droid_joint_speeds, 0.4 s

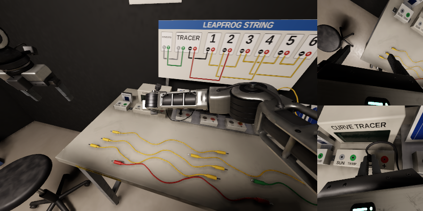R joints 87 4 -107 71 44 -61 87, 623 21 51, 71 0 -70, 0 -100 0, 10. L joints 120 70 -105 97 95 -88 25, 470 390 219, 26 0 -97, 0 -100 0, 110. Torso joints 431. Base. Head 0 37. Camera 127 0 439, 80 0 -60, 0 -100 0

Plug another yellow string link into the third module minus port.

[0.01, 0.02, 0.01, 0.04, 0.01, -0.02, 0.00, 0.76, 0.00, 0.00, 0.00, 0.00, 0.00, 0.00, 0.00, 0.00, 0.000, 0.000, 0.000, 0.000, 0.00, 0.00]
